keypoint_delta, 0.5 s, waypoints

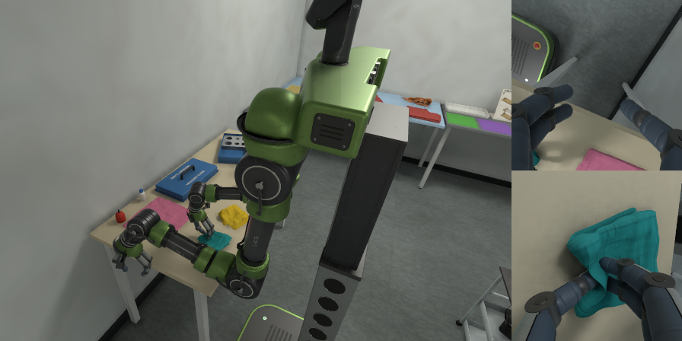R -170 988 917, 39 90 -20, 80 -44 -42, 0, tips 0 -3 144, 12 11 147, -12 11 147. L -372 853 620, 0 100 0, -100 0 6, 50, tips 0 34 145, 12 -33 147, -12 -33 147. Base. Camera 1014, 3 56 83, 100 -6 0

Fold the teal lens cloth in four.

R495498503499500498500500499t500492498i500504498m500504498 L503501508520500499482500499t500486497i500511498m500511498 B500500500
